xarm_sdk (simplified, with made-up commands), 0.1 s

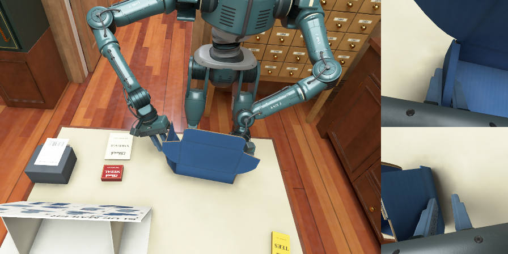R 458 -270 68, 28 41 -87, -13 -88 -46, 24. L 524 -6 22, 54 -9 -84, -15 -99 0, 9. Base. Camera 1026 -233 809, -67 6 -74, 0 100 8
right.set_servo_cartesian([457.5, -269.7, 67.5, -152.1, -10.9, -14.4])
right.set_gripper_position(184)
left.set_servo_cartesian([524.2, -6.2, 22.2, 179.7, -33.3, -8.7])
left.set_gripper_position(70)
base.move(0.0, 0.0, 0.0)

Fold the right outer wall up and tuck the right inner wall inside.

right.set_servo_cartesian([460.8, -268.0, 81.4, -151.1, -12.9, -15.6])
right.set_gripper_position(272)
left.set_servo_cartesian([523.8, -6.9, 16.0, 179.8, -34.7, -8.8])
left.set_gripper_position(0)
base.move(-0.1, 0.0, 0.0)
